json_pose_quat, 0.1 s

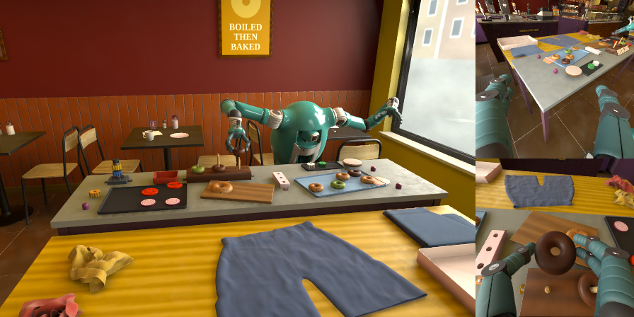R 596 -566 1033, 82 -6 -56, 1 -99 11, 58, tips 0 -38 146, 12 36 146, -12 38 146. L 341 435 1089, 72 -61 -32, -64 -77 1, 126, tips 0 75 145, 12 -74 147, -12 -74 147. Base. Camera 2093 -844 1514, -93 17 -33, 18 98 0
{"right": {"position": [0.596, -0.566, 1.033], "rotation": [0.046, 0.884, 0.027, 0.465], "gripper": 0.058, "thumb": [0.000, -0.038, 0.146], "index": [0.012, 0.036, 0.146], "middle": [-0.012, 0.038, 0.146]}, "left": {"position": [0.341, 0.435, 1.089], "rotation": [0.202, 0.765, -0.276, 0.546], "gripper": 0.126, "thumb": [0.000, 0.075, 0.145], "index": [0.012, -0.074, 0.147], "middle": [-0.012, -0.074, 0.147]}, "base": [0.000, 0.000, 0.000]}

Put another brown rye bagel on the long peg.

{"right": {"position": [0.583, -0.606, 1.033], "rotation": [0.062, 0.884, -0.004, 0.463], "gripper": 0.042, "thumb": [0.000, -0.035, 0.145], "index": [0.012, 0.035, 0.146], "middle": [-0.012, 0.035, 0.146]}}
